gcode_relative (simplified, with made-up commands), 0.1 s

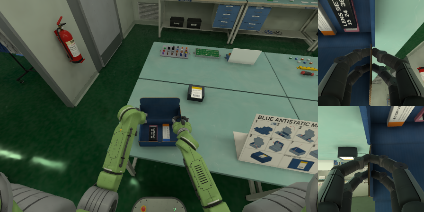R 541 -119 976, 83 -1 -55, 2 100 0, 0, tips 20 -6 143, 18 3 142, -18 5 143, -18 -7 144. L 553 111 980, 53 -4 -85, 7 100 0, 0, tips 19 7 146, 18 -7 146, -18 -7 146, -18 6 146. Base. Head 0 52. Camera 107 0 1660, 62 0 -79, 0 -100 0

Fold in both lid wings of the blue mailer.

T1 G91 G1 X-3.9 Y2.1 Z-3.3 A0.3 B-3.9 C-2.3 S0.0
T2 G91 G1 X-4.5 Y-1.7 Z-4.0 A-0.7 B-3.5 C2.4 S0.0
T2 M100 (index) 0.0 0.6 -1.0
